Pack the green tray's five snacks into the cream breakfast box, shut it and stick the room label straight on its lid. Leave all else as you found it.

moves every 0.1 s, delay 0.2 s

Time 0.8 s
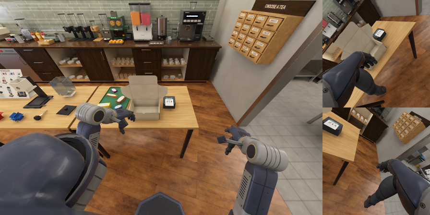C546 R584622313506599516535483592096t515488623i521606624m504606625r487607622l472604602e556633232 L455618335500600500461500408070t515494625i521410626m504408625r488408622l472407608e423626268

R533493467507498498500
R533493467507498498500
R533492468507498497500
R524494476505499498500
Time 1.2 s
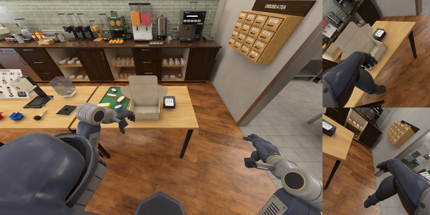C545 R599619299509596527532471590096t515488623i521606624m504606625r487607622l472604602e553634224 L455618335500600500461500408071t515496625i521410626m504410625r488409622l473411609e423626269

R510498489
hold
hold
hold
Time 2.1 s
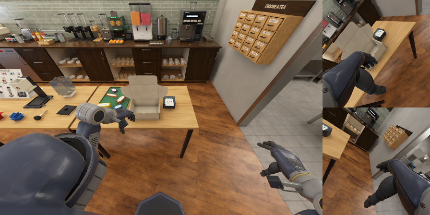C545 R607617291511594533530466589096t515488623i521606624m504606625r487607622l472604602e552634223 L455618335500600500460500408072t515497625i521410626m504410625r488409622l473411609e422626269

R500499499
hold
R500502499 L500502499
R500508499e500509500 L500508499e500509500
R500516499e501518502 L500516499e498517501
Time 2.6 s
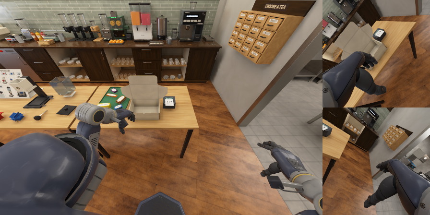C546 R607617291511594533530466589096t515488623i521606624m504606625r487607622l472604602e552634223 L455618335500600500461500408072t515497625i521410626m504410625r488409622l473411609e422626268

R500522499e500522500 L500522499e501522499
R500526499e496521495 L500526499e507524495
R500523498e498520497 L500523498e504522497
R500519499e500520500 L500519498e500520500
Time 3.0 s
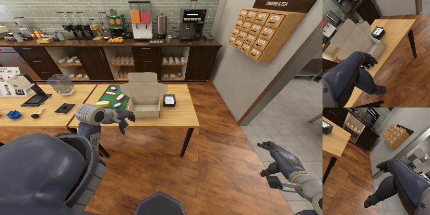C546 R607618291511594533530466589096t515488623i521606624m504606625r487607622l472604602e552633222 L455619335500600500461500408072t515497625i521410626m504410625r488409622l473411609e423625268

R500518499e501520501 L500518499e499519501
R500520499e500520500 L500519499e500520500
R499519499e501520501 L500518499e499519501
R499514499e504520505 L500514499e493516506
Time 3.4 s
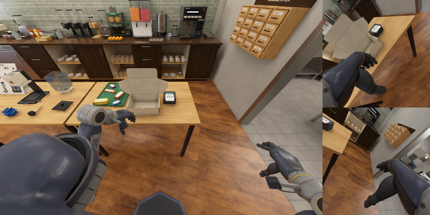C545 R607619291511594533530466589096t515488623i521606624m504606625r487607622l472604602e551634221 L455620335500600500460500408072t515497625i521410626m504410625r488409622l473411609e425627267

R500506499e505513506 Le492508506
hold
hold
hold
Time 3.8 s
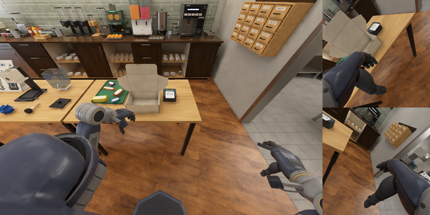C546 R607617291511594533530466589096t515488623i521606624m504606625r487607622l472604602e552634223 L455617335500600500460500408072t515497625i521410626m504410625r488409622l473411609e422626269

hold
hold
B502503501
B505509502
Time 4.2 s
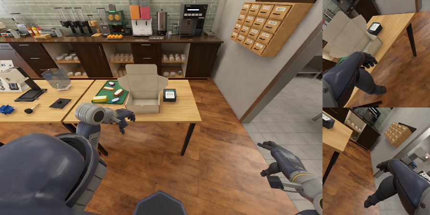C545 R607617291511594533530466589096t515488623i521606624m504606625r487607622l472604602e552634223 L455618335500600500461500408072t515497625i521410626m504410625r488409622l473411609e422626269

B508516504
B511522506
B515528508
B518534509
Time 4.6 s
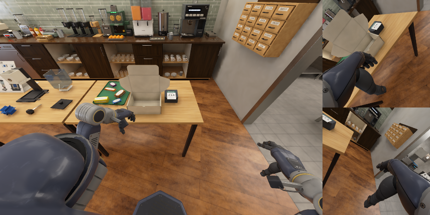C545 R607617291510594533530466589096t515488623i521606624m504606625r487607622l472604602e552634222 L455617335500600500461500408072t515497625i521410626m504410625r488409622l473411609e423626269

B521540510
B524545512
L498501500 B526549513
B527553514
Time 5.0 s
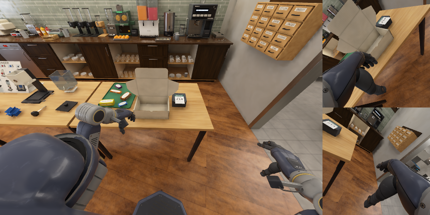C545 R607617291510594533530466589096t515488623i521606624m504606625r487607622l472604602e553634221 L455618335500600500461500408072t515497625i521410626m504410625r488409622l473411609e424626267

B529556515
B530559515
B531561516
B532562516
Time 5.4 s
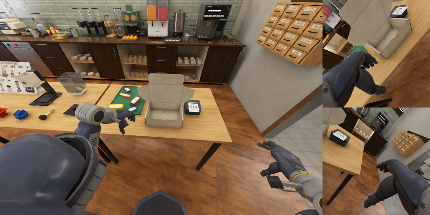C545 R607617291511594533530466589096t515488623i521606624m504606625r487607622l472604602e554634220 L455618335500600500461500408072t515497625i521410626m504410625r488409622l473411609e425626266

B533562517
B532562516
B532561516
B531559516
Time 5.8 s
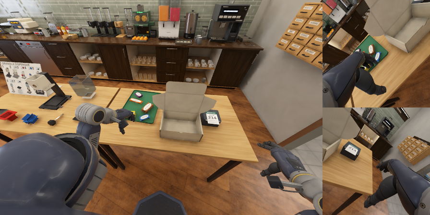C546 R607617291511594533530466589096t515488623i521606624m504606625r487607622l472604602e555634219 L455618335500600500461500408072t515497625i521410626m504410625r488409622l473411609e425626266

B529556515
B527553514
B526550513
B524546512
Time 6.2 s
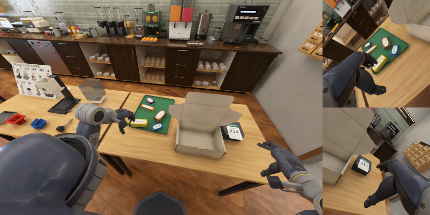C546 R607617291511594532530466589096t515488623i521606624m504606625r487607622l472604602e555634219 L455618335500600500461500408072t515497625i521410626m504410625r488409622l473411609e425626266

B521540511
B518535509
B515529507
B512523506
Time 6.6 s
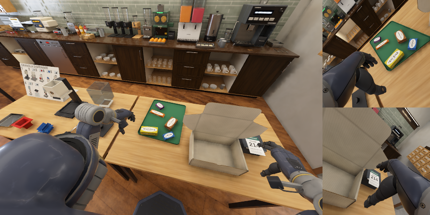C546 R607617290511594532530466589096t515488623i521606624m504606625r487607622l472604602e553634222 L456618335500600500461500408072t515497625i521410626m504410625r488409622l473411609e423626268

B509516505
B506510503
hold
hold
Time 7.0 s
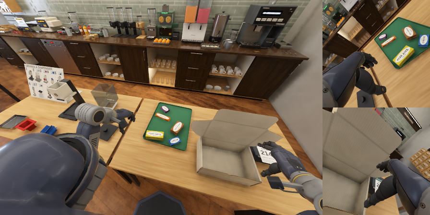C546 R607617290511594532530466589096t515488623i521606624m504606625r487607622l472604602e553634221 L456618335500600500460500408072t515497625i521410626m504410625r488409622l473411609e424626267

hold
hold
hold
L502502501t500503500i500498500m500497500r500498500l499494498
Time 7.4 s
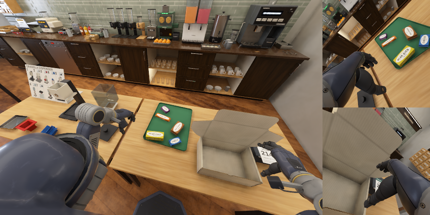C545 R607617291511594533530466589096t515488623i521606624m504606625r487607622l472604602e552634223 L455618335500600500460500408072t515497625i521410626m504410625r488409622l473411609e422626269

L516512504501496502500t500505500i500495500m500495500r500495500l499493498
L532523508501493504500r500496500l499493497
L539527509501492506500
L539528510502491506500
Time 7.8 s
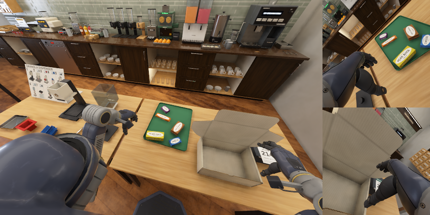C546 R607617291511594533530466589096t515488623i521606624m504606625r487607622l472604602e553634223 L460622337498600500464500407079t515500625i521406626m504406625r488405622l472407608e426627268

L538529510502491505500
L538528510502491505500e510502510
L538528511502492505500e505499520
L535529510502492505500e506498522
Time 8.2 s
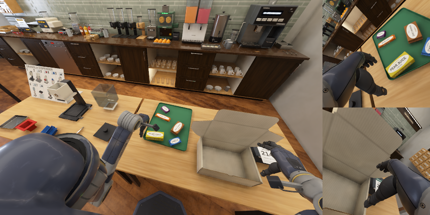C545 R607617291511594533530466589096t515488623i521606624m504606625r487607622l472604602e552634223 L477635341489599501477498403081t515502625i521405626m504405625r488405622l473407608e436631268

L525532507502494503500e508501507
L513532503501497501500e508504490
L505520500
L501506499501500500500
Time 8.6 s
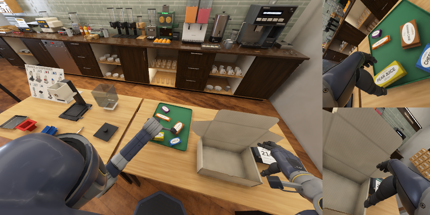C546 R607617291511594533530466589096t515488623i521606624m504606625r487607622l472604602e552634222 L490650345483598501488499401082t515502625i521405626m504405625r488405622l473407608e439631274

hold
hold
hold
hold
L498515499t500494500i500507500m500508500r500508500l500509502
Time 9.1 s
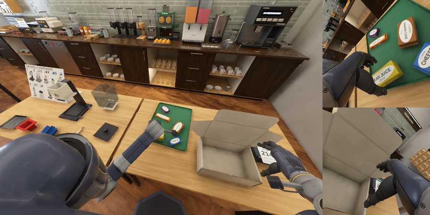C546 R607617291511594533530466589096t515488623i521606624m504606625r487607622l472604602e552634223 L491652346483598502488500401082t515502625i521405626m504405625r488405622l473407608e440631272

L497527498t500490500i500511500m500512500r500512500l500513502e509504475
L499519498i500510500m500512500r500512500l500512501e506502484
Lt500491500i500510500m500512500r500512500
Lt500491500i500511500m500511500r500511500l499500499
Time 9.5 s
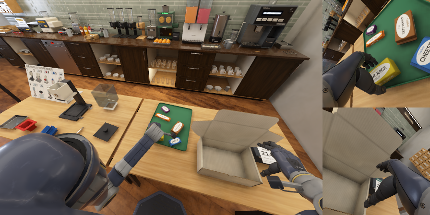C545 R607617291511594533530466589096t515488623i521606624m504606625r487607622l472604602e552634223 L490659345483598502488500401066t515494625i521413626m504414625r488414622l473418611e442633267

Lt500491500i500510500m500505500r500505500l500502499
Lt500491500m500504500r500503500
Lt500499499i500501499m500501499r500505500l500506500
Lt501491498i500505499m500504499
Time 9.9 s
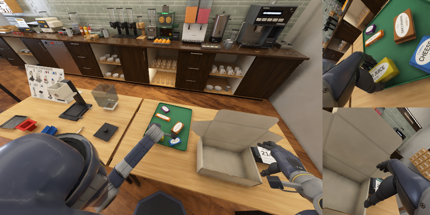C546 R607617291511594533530466589096t515488623i521606624m504606625r487607622l472604602e552634223 L490660345483598502488500401046t515486625i521425626m504424625r488424622l473422609e442633265

L499498499t501482497i500509498m500506499r500503499
L499491499t501480497m500505499r500503499
L499481499t500478496i500513498m500508499l500503500
L499468499m500509498r500502500l500504500
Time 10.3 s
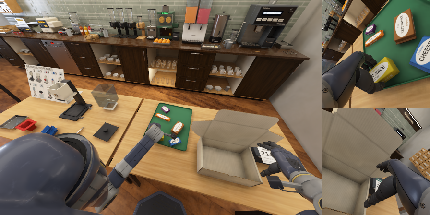C546 R607617291511594533530466589096t515488623i521606624m504606625r487607622l472604602e552634223 L490659345483598502488500401043t516484624i521426625m504426625r487427622l472427609e442633265

L499459499l500504500
L500471499t499479496
L500490499t499482497i499511498m500507499
Lt499484497i499510498
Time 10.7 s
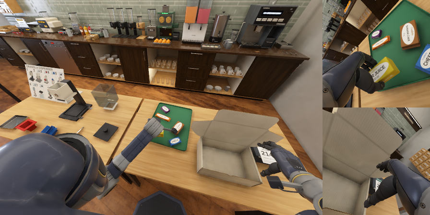C546 R607617291511594533530466589096t515488623i521606624m504606625r487607622l472604602e552634222 L490645345483598502488500401042t516484625i521427626m504427625r487427622l472432609e440631277

Lt499486498i499508499m500506499
L502498497500501500500t499489499i500507499
L516494487500508500500t499490499i500506499m501505499e499499506
L530489476500515500500t499491499i500505499m501504499e500498510
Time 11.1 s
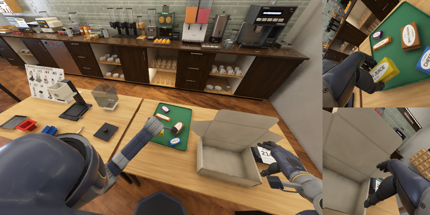C546 R607617291511594533530466589096t515488623i521606624m504606625r487607622l472604602e552634223 L490645345483598502487500401043t515485625i521427626m504427626r487427622l472432609e440631277

L536487470500518500500t499492499i500504499r500501500e503497513
L538487469500519500500m500503499e505496517
L537487470500519500500e507495522
L536487471500518500500t499487498i500505499m500504498e510494524
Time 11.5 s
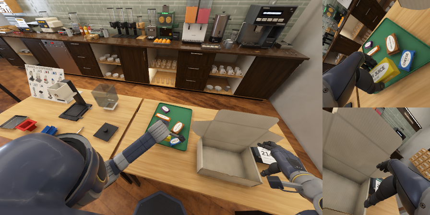C546 R607617291511594533530466589096t515488623i521606624m504606625r487607622l472604602e552634223 L505640333484598507462500407044t515486625i521427625m504427626r487427622l472432609e441629282

L536487471500518499500t499485498i500506499m500505499r501502499e514493526
L537487471499519499500t500484498i500507499
L537488472499519500500i500508499m500506499
L538489474500518500500t500485498m500506498r500501500
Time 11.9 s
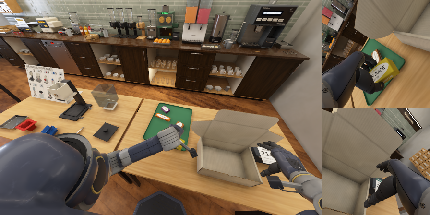C546 R607617291511594533530466589096t515488623i521606624m504606625r487607622l472604602e552634223 L522634321486598511438500422043t515485625i521427626m504427626r488427622l472432609e447626294

L538490476500518499500t500487498i500507499
L539491479500519499500t499489499i500506499m500505499e525486522
L540493483500519500500t499490499i500505499m500504499e525484521
L541495486500518500500e525485517
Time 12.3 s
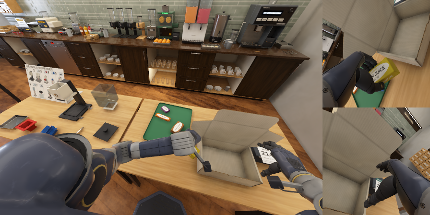C546 R607617291511594533530466589096t515488623i521606624m504606625r487607622l472604602e552634223 L537631311489598514420500440043t515486625i521427626m504427626r488427622l472432609e456623301

L542497490500518499500t500491499i499504499e524485514
L543499492499518499500e524484513
L544500494499518499500t500489499
L544500496500519499500t500487498i500506499m500505498
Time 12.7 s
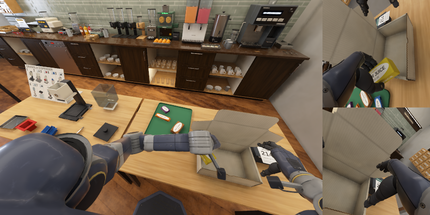C546 R607617291511594533530466589096t515488623i521606624m504606625r487607622l472604602e552634222 L556629306493598516406499465044t515486625i521427626m504427626r488427622l472432609e468615309

L544500496500519499500t500485498
L543500496500518499500t500486498
L543500496500518498500i500507499
L543500497500518498500t500486498
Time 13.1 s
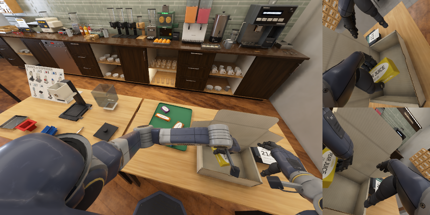C546 R607617291511594533530466589096t515488623i521606624m504606625r487607622l472604602e552634222 L576630303497599517400499493043t515485625i521427626m504427625r488427622l472432609e480608313

L538506498500517499500
L532514499501514499500
L518530500501508499500e509500493
L505544501e498512492
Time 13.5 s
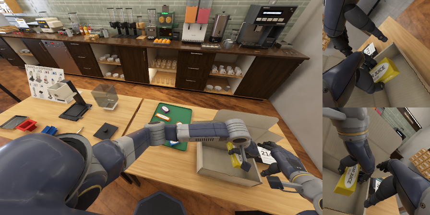C546 R606617291511594533530466589096t515488623i521606624m504606625r487607622l472604602e551634222 L596633301503599517402499522043t515485625i521427626m504427625r488427622l472432609e495599311

L498552502500500499500e493518490
L497549501t500487499e495516489
L498536501e497510492
L498521500
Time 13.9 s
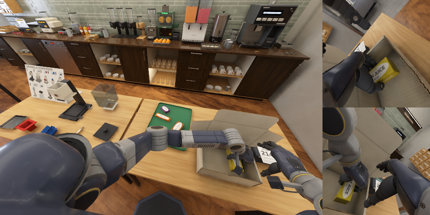C546 R606617291511594533530466589096t515488623i521606624m504606625r487607622l472604602e552634222 L598654301504599516403499524043t515485625i521427626m504427625r488427622l472432609e494604307

L498508500t500488498i500506499
Lt500489498i500505499
Lt500490499
Lt500489499
